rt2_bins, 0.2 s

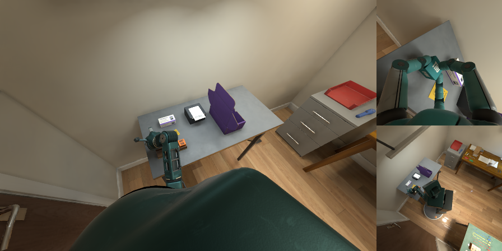R 530 -178 868, 79 -24 -57, 3 -91 42, 27, tips 0 -28 152, 6 4 145, -26 15 152. Base. Head -44 54. Camera 83 -51 1518, 42 -41 -81, -69 -72 0

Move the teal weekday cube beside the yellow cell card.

0 127 128 124 129 129 128 234 128 128 128 128 128 128 128 128 128 128 128 128 128 128
